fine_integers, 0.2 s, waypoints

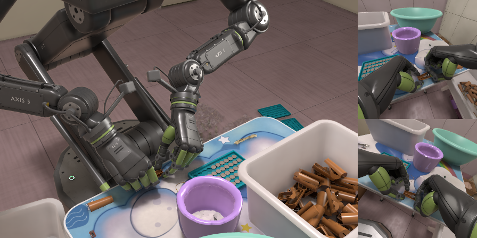R 341 -208 6, 5 35 -93, 99 -10 2, 0, tips 17 42 104, 19 51 107, 7 45 63, -10 43 56, -22 42 51. L 342 -167 14, -13 -58 -80, -98 21 0, 5, tips 16 -32 125, 16 -61 125, 6 -44 66, -10 -41 59, -22 -40 53. Camera 827 -602 624, -57 57 -59, 71 71 0
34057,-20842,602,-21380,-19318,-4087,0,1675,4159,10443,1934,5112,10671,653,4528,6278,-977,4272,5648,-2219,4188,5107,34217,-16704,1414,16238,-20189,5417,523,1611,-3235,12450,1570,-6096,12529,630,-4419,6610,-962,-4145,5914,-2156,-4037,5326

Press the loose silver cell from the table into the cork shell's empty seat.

33994,-20756,454,-21369,-19272,-3998,2,1912,5499,9722,2237,3729,9837,650,4533,6265,-984,4283,5639,-2192,4192,5090,34218,-16800,1280,16227,-20193,5415,0,1503,-3790,12301,1643,-5575,12387,622,-4416,6593,-975,-4085,5986,-2133,-4038,5313
